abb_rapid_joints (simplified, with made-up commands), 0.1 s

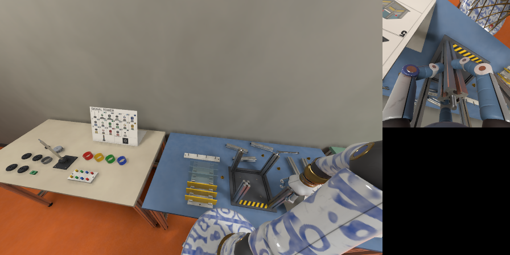R joints 52 23 9 120 -4 38 -131, 338 -264 190, 0 2 -100, -1 100 2, 18, tips 0 -12 142, 18 8 144, -18 8 144. Torso joints 583. Base. Camera 22 164 854, 73 12 -67, 16 -99 0
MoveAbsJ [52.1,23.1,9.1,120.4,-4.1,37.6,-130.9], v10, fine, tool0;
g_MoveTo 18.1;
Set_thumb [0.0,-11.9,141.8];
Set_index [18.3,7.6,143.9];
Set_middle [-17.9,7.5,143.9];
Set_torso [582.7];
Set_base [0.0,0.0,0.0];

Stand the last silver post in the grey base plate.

MoveAbsJ [52.1,23.4,9.1,120.4,-4.2,37.4,-130.8], v20, fine, tool0;
g_MoveTo 15.5;
Set_thumb [0.0,-12.8,141.7];
Set_middle [-18.0,7.6,143.8];
Set_base [0.2,0.3,0.0];
